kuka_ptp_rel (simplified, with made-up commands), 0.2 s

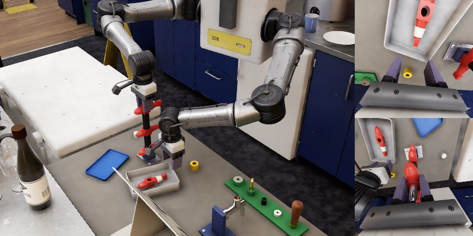R joints 97 24 -104 96 -85 78 -96, 528 -67 215, 0 0 -100, -23 -97 0, 26. L joints 72 21 -94 81 74 -77 44, 556 77 50, 1 0 -100, -31 -95 0, 54. Torso joints 411. Base. Camera 1384 805 974, -64 -53 -56, -63 77 -2

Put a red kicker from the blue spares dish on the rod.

R: PTP_REL {A1 -0.52, A2 -0.05, A3 -0.42, A4 -0.09, A5 -0.55, A6 -0.46, A7 0.18}
R: GRIP(0.2)
L: PTP_REL {A1 -1.08, A2 4.56, A3 -1.10, A4 9.47, A5 -2.34, A6 -0.15, A7 6.74}
